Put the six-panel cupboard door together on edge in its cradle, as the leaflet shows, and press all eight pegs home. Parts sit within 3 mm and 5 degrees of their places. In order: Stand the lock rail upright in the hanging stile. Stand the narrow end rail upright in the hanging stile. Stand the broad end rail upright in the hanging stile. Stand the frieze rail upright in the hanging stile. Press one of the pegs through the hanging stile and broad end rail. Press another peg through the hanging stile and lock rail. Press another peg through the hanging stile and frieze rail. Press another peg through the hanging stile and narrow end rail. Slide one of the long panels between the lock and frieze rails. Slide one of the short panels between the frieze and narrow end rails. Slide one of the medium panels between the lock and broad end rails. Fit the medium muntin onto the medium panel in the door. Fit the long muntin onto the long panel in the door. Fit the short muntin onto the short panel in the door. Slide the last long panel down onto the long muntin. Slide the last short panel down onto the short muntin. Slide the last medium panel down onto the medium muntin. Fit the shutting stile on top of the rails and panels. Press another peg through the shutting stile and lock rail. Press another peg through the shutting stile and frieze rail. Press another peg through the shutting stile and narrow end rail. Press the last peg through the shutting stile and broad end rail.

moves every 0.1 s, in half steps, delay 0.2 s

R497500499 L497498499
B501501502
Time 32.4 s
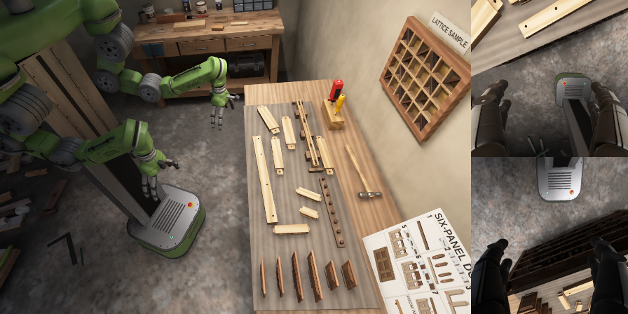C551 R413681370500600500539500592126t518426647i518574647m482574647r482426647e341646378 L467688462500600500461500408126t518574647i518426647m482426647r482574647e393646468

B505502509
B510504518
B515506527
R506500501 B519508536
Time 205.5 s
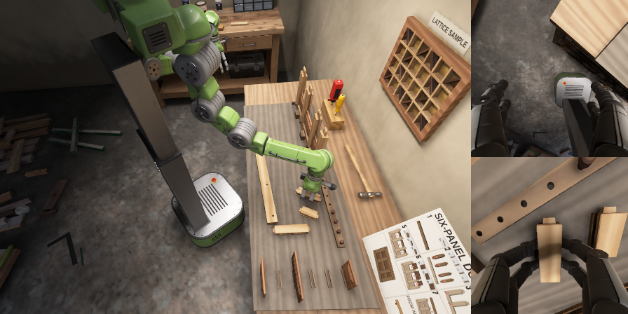C551 R560738380500600500452499412024t519481646i518520646m482520646r482481646e489665410 L455688577500600500558500418126t518574647i518426647m482426647r482574647e412647517

R498416520t500515494i500478491m500478491r500520492
R497400533500502500500t500516493i500477490m500477490r500521491
R498392546498510497500t500517493i500476490m500476490r500522491
R498390558496520493500i500475489m500475489r500524490
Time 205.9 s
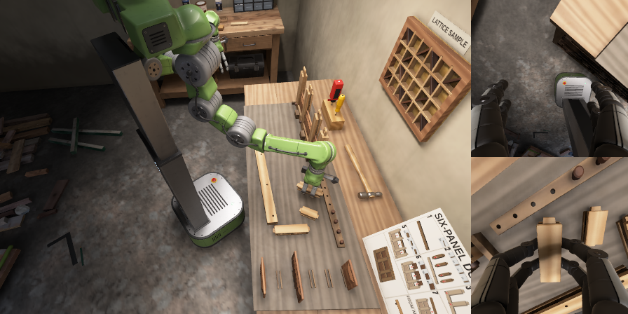C551 R560725382500600499452500412023t519481646i518520646m482520646r482481646e488663411 L455688577500600500558500418126t518574647i518426647m482426647r482574647e412647517

R498394568494528487500t500518492i500474488m500474488r500525489
R497398575494534480500t500519492i500473488m500473487r500526488
R497406582498538475500t500520491i500472487m500472486r500527487
R500414590501538471500t500521491i500471487m500471486r500528487
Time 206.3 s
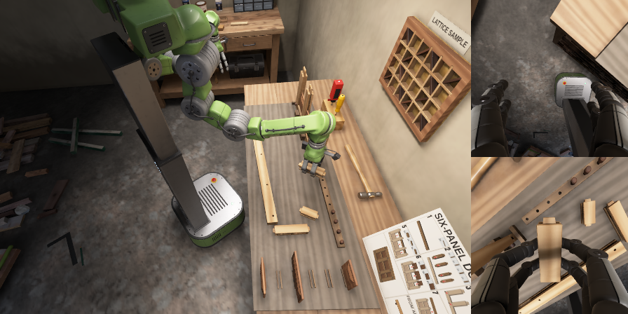C551 R560702394507600495441500419023t519481646i518520645m482519646r482482646e484659416 L455688577500600500558500418126t518574647i518426647m482426647r482574647e412647517

R500422597505538466500i500470485m500470485r500529486
R498428603508536464500t500522490i500469485m500469484r500530485
R499438607512534462500t500523489i500468484m500467483r500531484
R500448613514532458500t500524489i500467483r500532484
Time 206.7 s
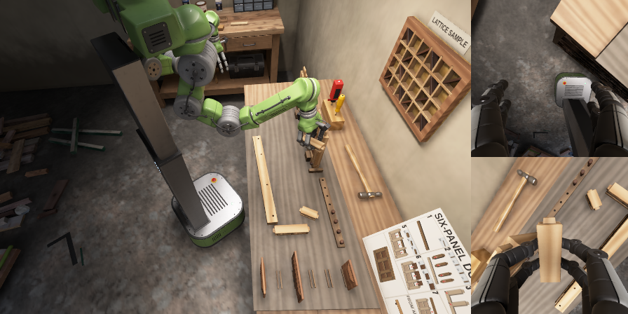C551 R561683413528596490422516439022t519481646i518520645m482519645r482482645e476660422 L455688577500600500558500418126t518574647i518426647m482426647r482574647e412647517

R501456615516530457500t500525488i500466482m500465481r500533482
R502462617519526455500i500464481r500534482
R503468618521522454500
R503474618523518455500
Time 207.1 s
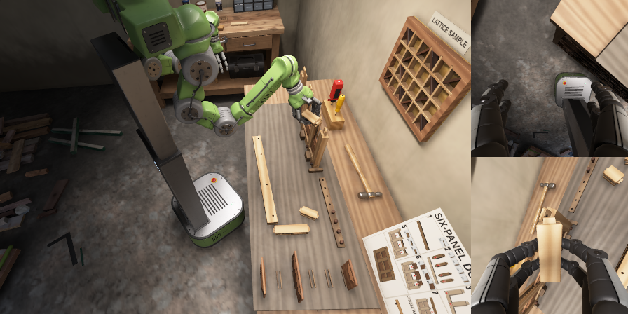C551 R562672434550586488419541459022t519482646i518520645m482519645r482482645e471665426 L455688577500600500558500418126t518574647i518426647m482426647r482574647e412647517

R504480620525514454500
R504486620526508455500
R507492621528502459500
R511498618527498464500
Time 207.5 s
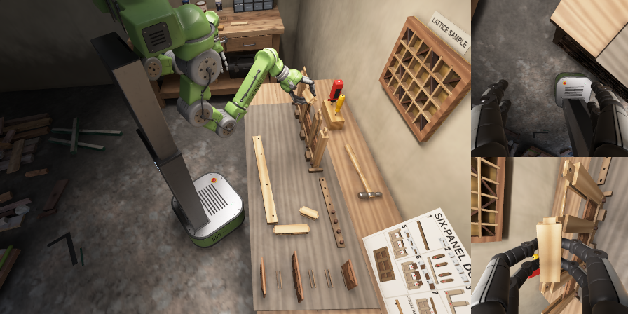C551 R564665461574566489433572480022t519482646i518519645m482519645r482482645e468671431 L455688577500600500558500418126t518574647i518426647m482426647r482574647e412647517

R513506619521496473500
R517514617514496482500
R524524606508498490500
R529532591505498497500
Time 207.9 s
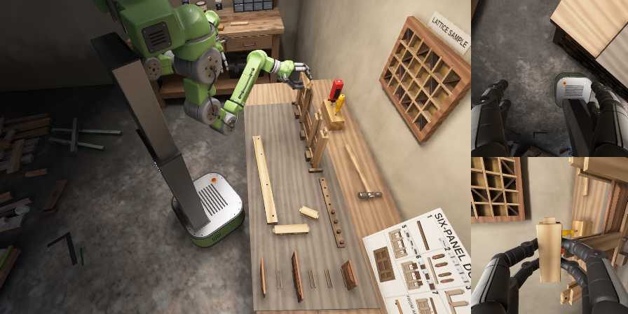C551 R567663491591541499459591498022t519482646i518519645m482519645r482482645e469673437 L455688577500600500558500418126t518574647i518426647m482426647r482574647e412647517

R527532561
R520526532
R511514510m500464480
hold
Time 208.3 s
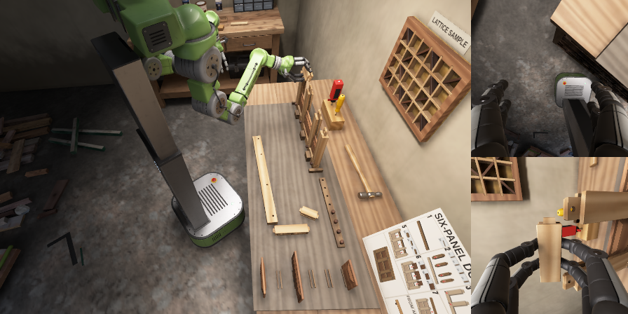C551 R572669512593537501463593502022t519482646i518519645m482519645r482482645e475671449 L455689577500600500558500418126t518574647i518426647m482426647r482574647e411647517

hold
hold
hold
hold
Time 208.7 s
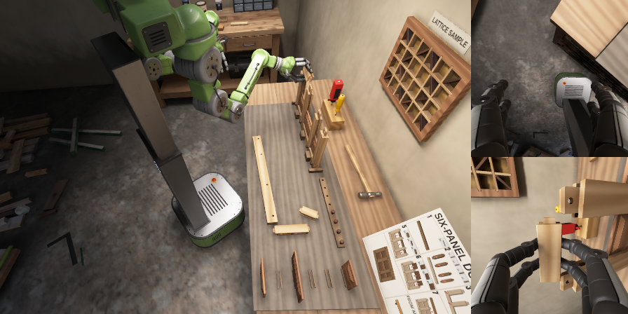C551 R573671514593537501463593502022t519482646i518519645m482519645r482482645e476670450 L455688577500600500558500418126t518574647i518426647m482426647r482574647e411647517

hold
R500500496
hold
R500498496
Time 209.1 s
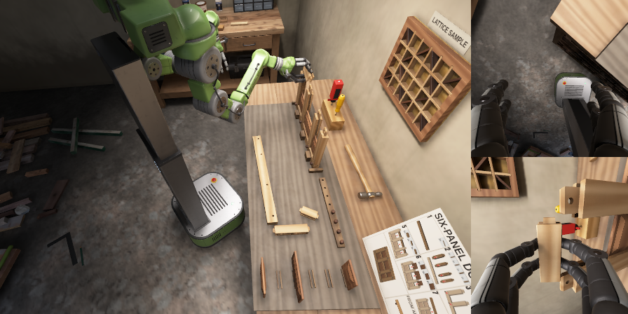C551 R573671514593537502463593502022t519482646i518519645m482519645r482482645e476670450 L455689577500600500558500418126t518574647i518426647m482426647r482574647e411647517

hold
hold
R499510498496498500500
R498520497494498501500
